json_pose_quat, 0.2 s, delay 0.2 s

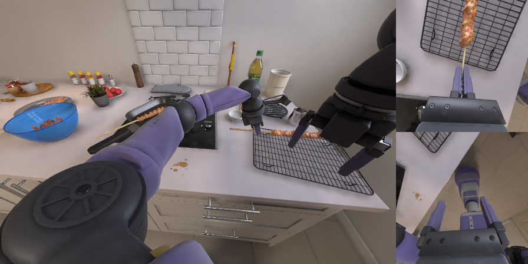R 353 48 241, 0 0 -100, 0 -100 0, 68. L 511 216 98, 36 -25 -90, -72 -69 -10, 2. Camera 94 67 422, 48 58 -65, 77 -64 0
{"right": {"position": [0.353, 0.048, 0.241], "rotation": [0.001, 1.000, 0.000, 0.000], "gripper": 0.068}, "left": {"position": [0.511, 0.216, 0.098], "rotation": [0.041, 0.892, -0.394, 0.218], "gripper": 0.002}}

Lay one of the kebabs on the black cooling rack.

{"right": {"position": [0.352, 0.049, 0.241]}, "left": {"position": [0.530, 0.201, 0.052], "rotation": [0.039, 0.888, -0.401, 0.222], "gripper": 0.003}}
